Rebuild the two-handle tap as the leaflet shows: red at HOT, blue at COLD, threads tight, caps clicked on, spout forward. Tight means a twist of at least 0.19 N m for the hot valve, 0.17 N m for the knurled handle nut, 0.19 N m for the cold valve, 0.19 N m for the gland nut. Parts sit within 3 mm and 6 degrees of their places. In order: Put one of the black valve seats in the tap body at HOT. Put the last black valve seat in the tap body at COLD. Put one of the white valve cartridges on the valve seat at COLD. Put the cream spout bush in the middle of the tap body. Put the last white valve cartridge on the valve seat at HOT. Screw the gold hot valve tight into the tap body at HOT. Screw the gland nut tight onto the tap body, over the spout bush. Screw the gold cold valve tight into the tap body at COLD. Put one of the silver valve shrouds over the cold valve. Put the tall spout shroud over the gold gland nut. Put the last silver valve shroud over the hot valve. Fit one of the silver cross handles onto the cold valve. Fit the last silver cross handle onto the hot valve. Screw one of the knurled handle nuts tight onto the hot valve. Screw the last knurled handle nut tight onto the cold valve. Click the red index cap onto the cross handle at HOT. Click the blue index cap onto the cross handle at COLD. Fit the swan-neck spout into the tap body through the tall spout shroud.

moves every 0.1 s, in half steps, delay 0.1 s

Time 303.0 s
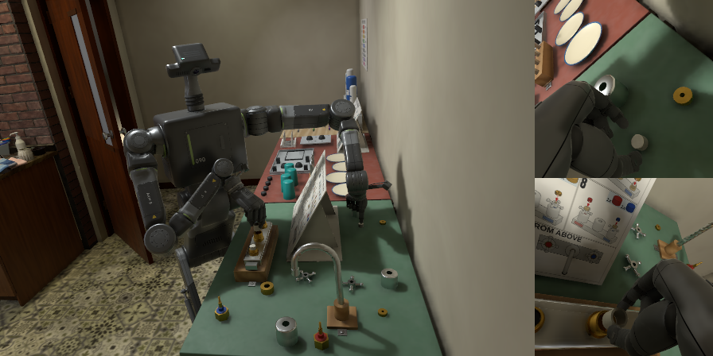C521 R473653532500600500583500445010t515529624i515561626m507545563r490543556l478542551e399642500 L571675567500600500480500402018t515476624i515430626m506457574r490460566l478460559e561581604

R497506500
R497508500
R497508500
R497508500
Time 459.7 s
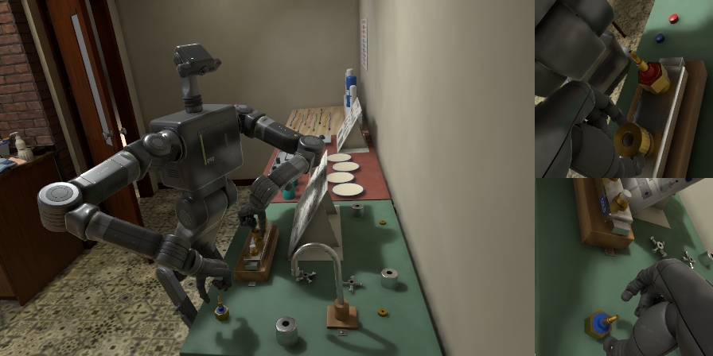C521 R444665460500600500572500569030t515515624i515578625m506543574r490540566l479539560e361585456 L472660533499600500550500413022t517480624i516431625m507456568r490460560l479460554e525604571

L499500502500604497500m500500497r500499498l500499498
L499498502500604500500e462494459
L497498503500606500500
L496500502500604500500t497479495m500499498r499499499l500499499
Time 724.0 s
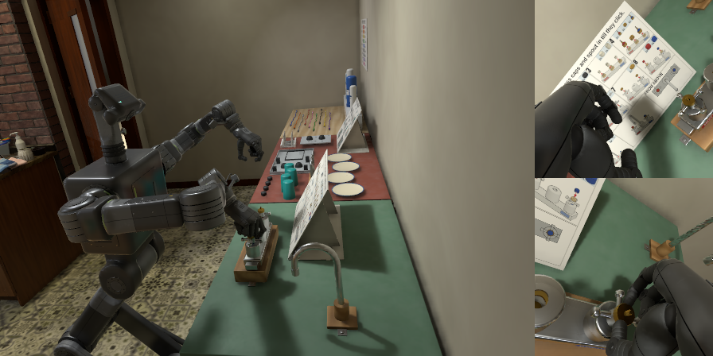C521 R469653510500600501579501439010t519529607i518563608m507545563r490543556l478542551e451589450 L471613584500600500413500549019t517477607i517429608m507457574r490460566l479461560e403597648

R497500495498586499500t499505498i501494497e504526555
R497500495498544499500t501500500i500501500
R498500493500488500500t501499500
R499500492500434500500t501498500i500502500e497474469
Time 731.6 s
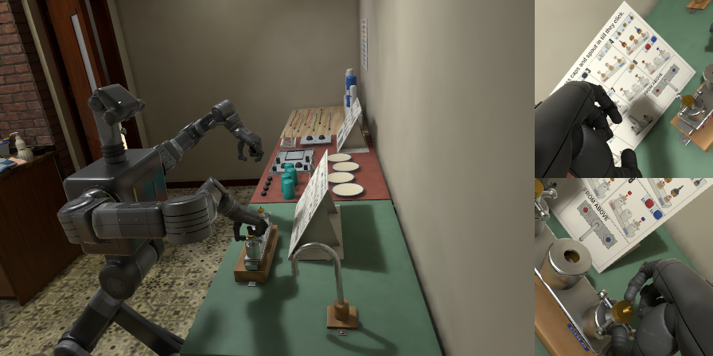C521 R469654510499600499591501541019t517523606i518570607m506544573r491539563l478540558e442587420 L471613583500600500413500549019t517477607i517429608m507457574r490460566l479461560e402597649

R500498500503412500500r499500502
R500496500503424500500m500500501
R500498500503432500500r500501501
R503496500504432498500
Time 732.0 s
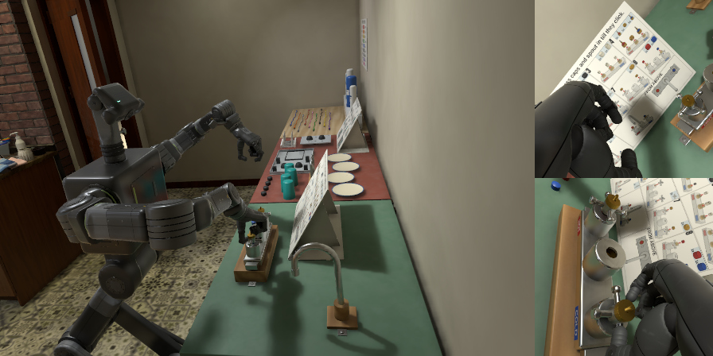C521 R469654510500600499552501586018t517524606i517570607m506543574r490539566l478539559e439585415 L471613583500600500413500549019t517477607i517429608m507457574r490460566l479461560e402596649

R502496501503434500500e505556497
R500496500501432498500t500502500i500498500e509592502
R498500499500422500500t501505500i501495500e513606519
R500500500500410500500
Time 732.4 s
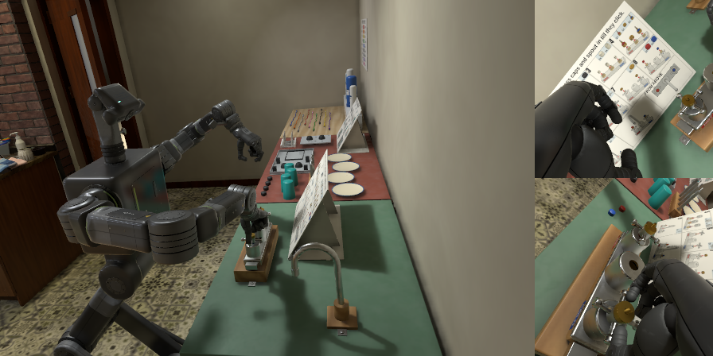C521 R469653510500600500512500599018t517524606i517570607m506543574r490540566l478539559e439595415 L471613583500600500413500549019t517477607i517429608m507457574r490460566l479461560e402597649

R499500502502432501500i500500501
R498498499501470498500i500501500
Rt500501500
Rt500502500
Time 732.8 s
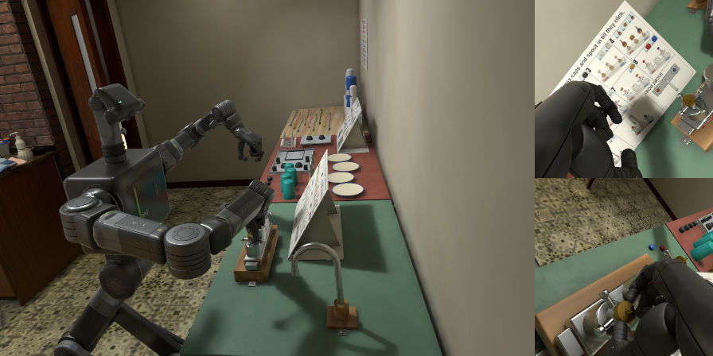C521 R470653511500600500468500595012t518529606i517569608m506543574r490540566l478539559e442605421 L471613584500600500413500549019t517477607i517429608m507457574r490460566l479461560e402597649

Rt500503500
Rt500503500
hold
Rt500499500i500498500
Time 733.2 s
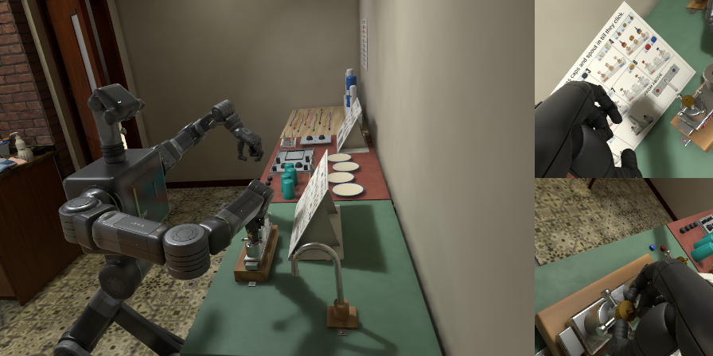C521 R469653510500600500468500595010t518531606i517569608m506544574r490540566l478539559e442605421 L471613583500600500413500549019t517477607i517429608m507457574r490460566l479461560e402597649

R498498499500510500500t500503498i501493498m500500498r500500498l501500499
R498498499500532500500t500505497i501492497m501500497r500500497l501500497
R500498497500552500500m501500497
R498498496500562500500t501506497i501493497m500500497r500500497l501500497
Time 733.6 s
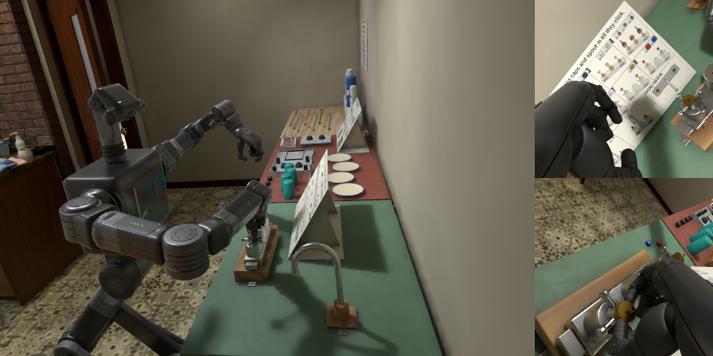C521 R469654511500600500482500598009t518531606i518566607m506544572r490540564l479540557e441604417 L471613584500600500413500549019t517477607i517429608m507457574r490460566l479461560e402597649

R499498494500562500500m500500497r500500497e487466474
R498498496500558500500t501507497i501492497m500500497l500500498
R500498497500554500500t500509496i501490496m500500497r500500497l500500498
R500498497500554500500t500510496i502489495m500500497l500500498
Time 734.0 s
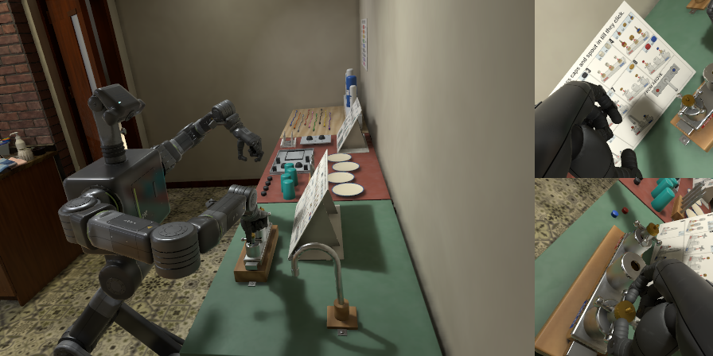C521 R469654510500600500525500597008t518532606i517566607m506544568r491540560l479540555e438597413 L471613584500600500413500549019t517477607i517429608m507457574r490460566l479461560e402597649

R499498494500556500500m500500497r500501497l500501498
R499498494500554500500m500500497l500501498
R501498496500554500500t500511495i502488495r499501498
R501500496500554500500t500512494i502486493m500501498r499501499l500501499
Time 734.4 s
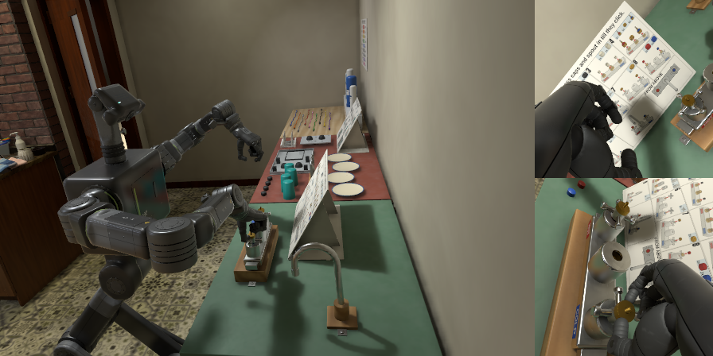C521 R469653510500600500556500583008t518532606i518567608m506544565r491541558l479540552e438595413 L471613584500600500413500549019t517477607i517429608m507457574r490460566l479461560e402597649

R501498496500554500500t501514493i503485493l500501499
R501498496500556500500t500514493i503485492m500501499r500502499e516502528
R501498496500556500500
R500498497500554500500
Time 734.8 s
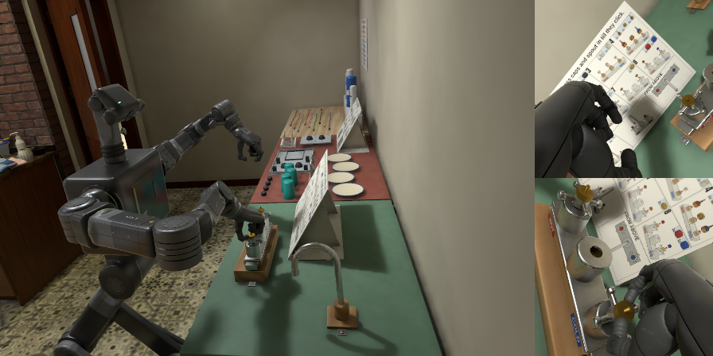C521 R469653510500600500584500555008t519532606i518566608m506545563r490542556l478542551e441597417 L471613583500600500413500549019t517477607i517429608m507457574r490460566l479461560e402597649

R501498496500554500500
R501498496500554500500e520500545
R501498496500554500500
R501498496500556500500
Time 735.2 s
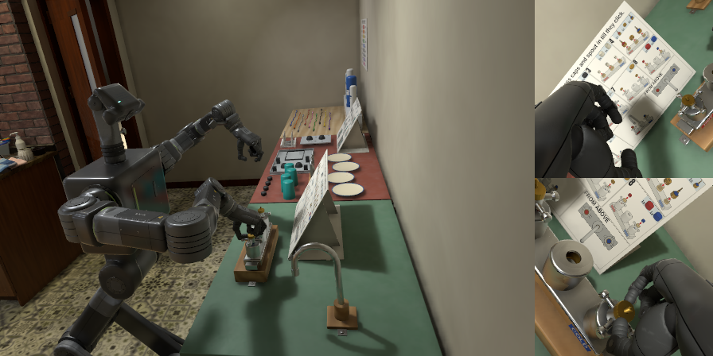C521 R469654510500600500598500519008t519532606i517566608m506545563r490543556l478542551e445598425 L471613584500600500413500549019t517477607i517429608m507457574r490460566l479461560e402596649

R502498494500556500500
R502498494499554502500e516506554
R502498494499556502500e514496555
R501500493499556502500e513478554
